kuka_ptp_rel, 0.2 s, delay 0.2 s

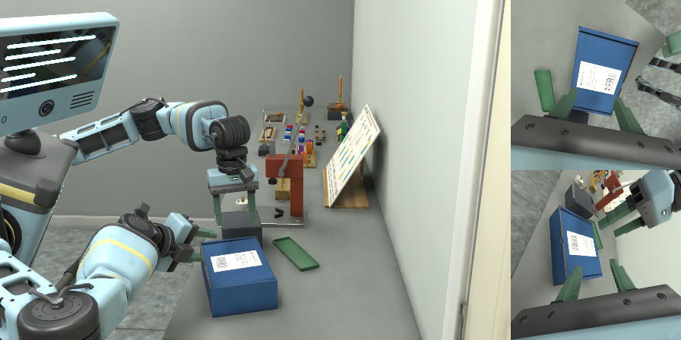R joints 118 61 -93 143 -147 47 -4, 467 -109 176, 69 58 -44, 54 0 84, 50. L joints 135 5 -98 69 -72 91 -27, 553 -3 186, 2 1 -100, -100 -1 -2, 66. Torso joints 405. Base. Camera 391 -1127 687, 18 93 -32, 98 -19 -2

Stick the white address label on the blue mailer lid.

END
